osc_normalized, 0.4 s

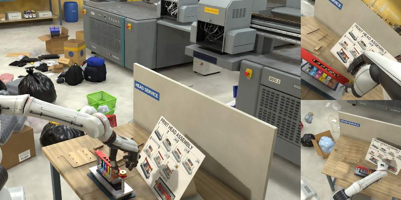R 614 -110 150, 1 0 -100, 97 26 1, 40, tips 20 35 177, 34 96 178, 9 96 178, -14 57 94, -30 56 84. Base. Camera 229 -1426 1055, 33 86 -39, 94 -35 3

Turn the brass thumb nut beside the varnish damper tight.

[-0.109, -0.254, 0.004, 0.000, 0.000, 0.000, 0.44, -0.001, -0.002, 0.001, 0.000, 0.000, 0.000, 0.000, 0.000, 0.000, 0.000, 0.000, 0.000, 0.000, 0.000, 0.000, 0.000, 0.003, 0.004]
